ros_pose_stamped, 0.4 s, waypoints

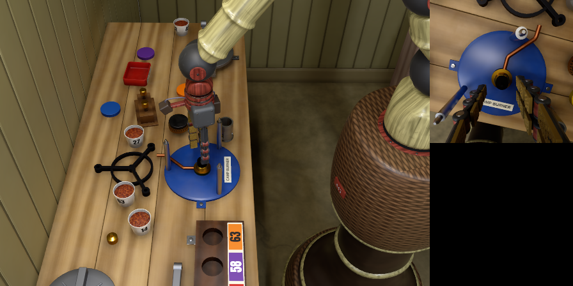R 558 -119 92, -1 0 -100, 2 -100 0, 50. Camera 748 710 1030, -18 -66 -73, -97 26 0
pose: {position: {x: 0.5581, y: -0.1186, z: 0.0917}, orientation: {x: -1.000, y: -0.011, z: 0.006, w: 0.001}}
gripper: {position: 0.0496}

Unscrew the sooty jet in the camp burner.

pose: {position: {x: 0.5580, y: -0.1200, z: 0.0549}, orientation: {x: -1.000, y: -0.006, z: 0.007, w: 0.001}}
